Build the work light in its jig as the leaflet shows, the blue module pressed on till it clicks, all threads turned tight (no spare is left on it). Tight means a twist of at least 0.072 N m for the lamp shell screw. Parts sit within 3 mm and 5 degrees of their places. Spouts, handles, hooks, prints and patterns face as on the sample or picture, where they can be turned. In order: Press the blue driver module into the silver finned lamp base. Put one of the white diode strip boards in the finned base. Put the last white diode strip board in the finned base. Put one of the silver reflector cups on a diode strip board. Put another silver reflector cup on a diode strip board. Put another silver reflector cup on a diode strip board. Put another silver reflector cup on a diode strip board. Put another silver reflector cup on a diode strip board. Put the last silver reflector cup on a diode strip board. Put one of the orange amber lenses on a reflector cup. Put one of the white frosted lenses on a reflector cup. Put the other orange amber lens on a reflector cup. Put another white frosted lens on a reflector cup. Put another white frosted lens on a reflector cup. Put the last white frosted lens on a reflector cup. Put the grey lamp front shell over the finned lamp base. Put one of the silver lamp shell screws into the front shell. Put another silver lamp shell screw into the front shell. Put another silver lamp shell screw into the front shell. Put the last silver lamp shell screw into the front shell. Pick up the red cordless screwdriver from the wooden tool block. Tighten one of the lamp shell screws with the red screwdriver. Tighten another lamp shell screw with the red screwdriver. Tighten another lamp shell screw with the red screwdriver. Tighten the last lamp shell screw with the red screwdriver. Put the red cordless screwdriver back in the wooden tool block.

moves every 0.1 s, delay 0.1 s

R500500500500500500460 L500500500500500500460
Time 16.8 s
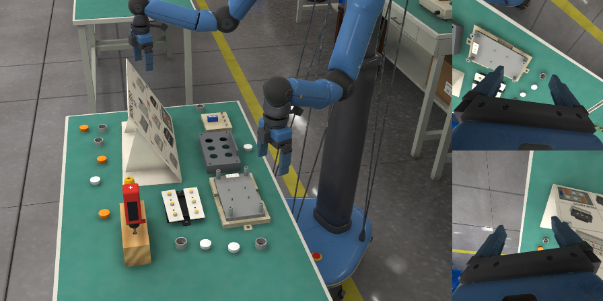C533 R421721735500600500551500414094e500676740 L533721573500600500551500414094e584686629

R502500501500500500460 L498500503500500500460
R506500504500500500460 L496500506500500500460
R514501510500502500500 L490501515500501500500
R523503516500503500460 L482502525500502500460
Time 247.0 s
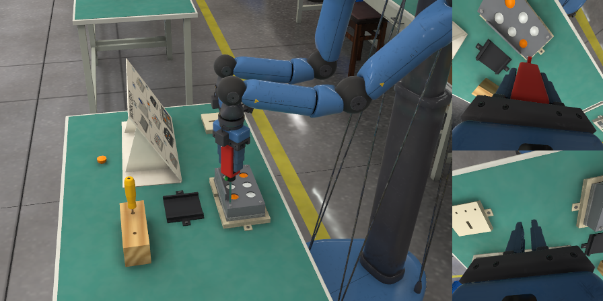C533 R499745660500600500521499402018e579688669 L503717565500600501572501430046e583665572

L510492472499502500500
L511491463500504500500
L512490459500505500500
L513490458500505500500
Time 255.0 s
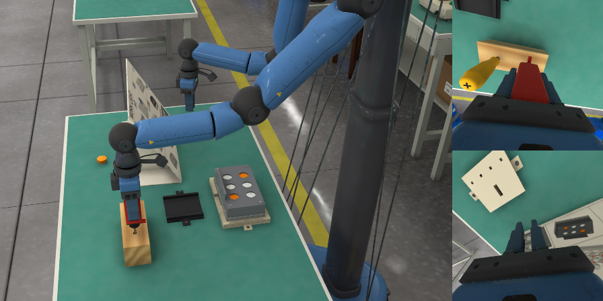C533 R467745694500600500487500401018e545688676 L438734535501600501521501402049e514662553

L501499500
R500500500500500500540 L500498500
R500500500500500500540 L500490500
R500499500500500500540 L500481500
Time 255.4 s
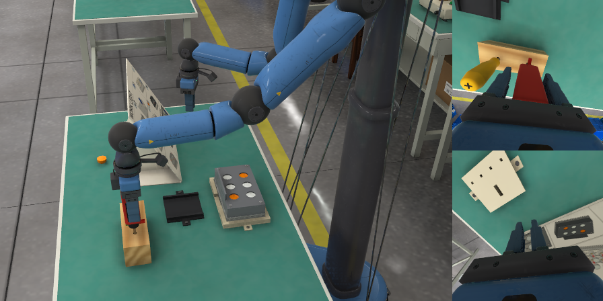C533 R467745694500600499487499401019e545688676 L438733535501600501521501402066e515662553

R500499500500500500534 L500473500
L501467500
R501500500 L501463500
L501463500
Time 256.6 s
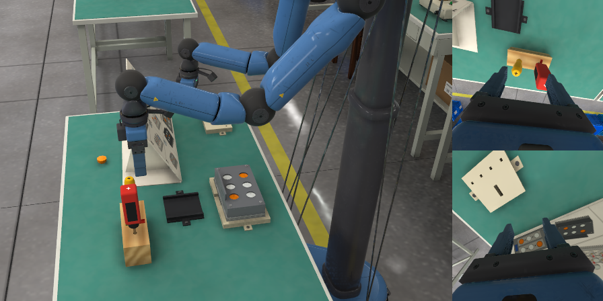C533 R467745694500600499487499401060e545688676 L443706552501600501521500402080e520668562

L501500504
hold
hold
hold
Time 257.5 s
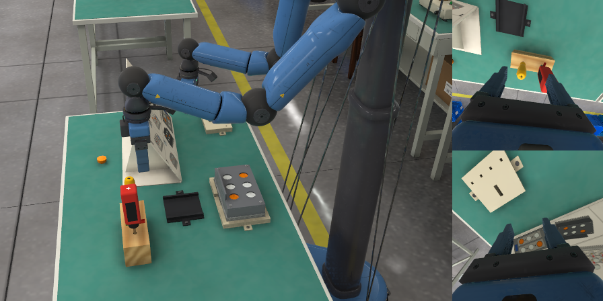C533 R467745694500600499487499401060e545688676 L444706554501600501521501402080e520668562

hold
hold
hold
hold
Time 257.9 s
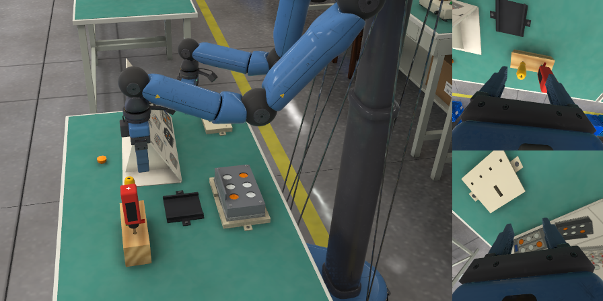C533 R467745694500600499487499401060e545688676 L444706554501600501521501402080e520668562

hold
hold
hold
hold
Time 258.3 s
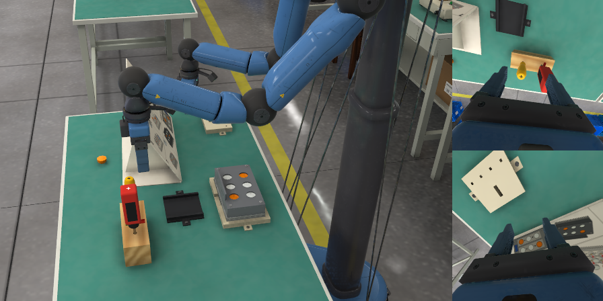C533 R467745694500600499487500401060e545688676 L444706554501600501521501402080e520668562

done
